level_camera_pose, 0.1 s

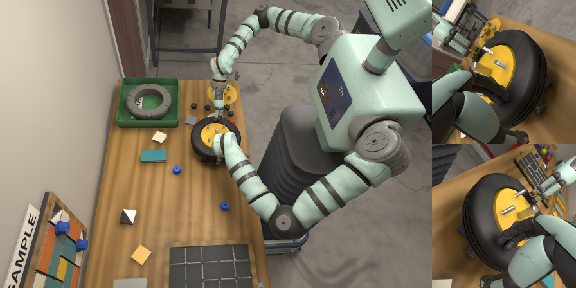R 84 918 786, -10 99 11, 2 11 -99, 46, tips 13 10 104, 20 67 105, 5 69 105. L 89 916 568, -10 99 -12, 3 -12 -99, 46, tips 13 -9 105, 20 -68 105, 6 -69 105. Base. Camera 1898, 7 83 56, 100 -9 0
R521729447490599511502511401046t500500500i500500500m500500500 L522729392490599488503488401046t500500500i500500500m500500500 B500500500

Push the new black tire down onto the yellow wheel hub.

R521731447490599512502512401046i500502500m499500500 L522731392490599488503488401047i500499500m500501500
